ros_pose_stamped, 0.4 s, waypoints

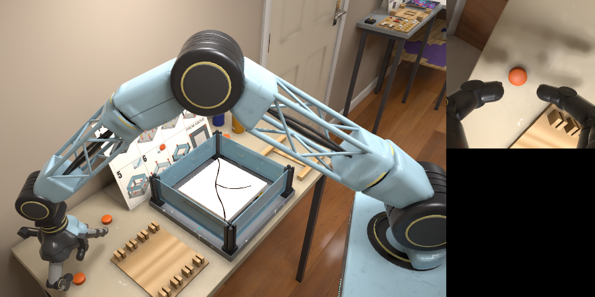R 812 224 48, 1 -3 -100, 19 -98 3, 42, tips 0 -34 158, 30 123 159, 0 31 160, -30 121 161. Base. Camera 251 622 897, 27 -73 -62, -94 -35 0
pose: {position: {x: 0.8118, y: 0.2240, z: 0.0478}, orientation: {x: 0.995, y: 0.095, z: 0.001, w: 0.014}}
gripper: {position: 0.0418}
thumb: {thumb_x: 0.0000, thumb_y: -0.0338, thumb_z: 0.1580}
index: {index_x: 0.0303, index_y: 0.1229, index_z: 0.1586}
middle: {middle_x: 0.0000, middle_y: 0.0313, middle_z: 0.1602}
ring: {ring_x: -0.0303, ring_y: 0.1206, ring_z: 0.1606}
base: {forward: 0.0000, left: 0.0000, turn_left: 0.000}

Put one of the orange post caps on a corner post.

pose: {position: {x: 0.8097, y: 0.2245, z: 0.0039}, orientation: {x: 0.995, y: 0.095, z: 0.000, w: 0.010}}
gripper: {position: 0.0420}
thumb: {thumb_x: 0.0000, thumb_y: -0.0342, thumb_z: 0.1576}
index: {index_x: 0.0303, index_y: 0.1257, index_z: 0.1559}
middle: {middle_x: 0.0000, middle_y: 0.0312, middle_z: 0.1596}
ring: {ring_x: -0.0303, ring_y: 0.1227, ring_z: 0.1584}
base: {forward: 0.0002, left: 0.0000, turn_left: 0.000}
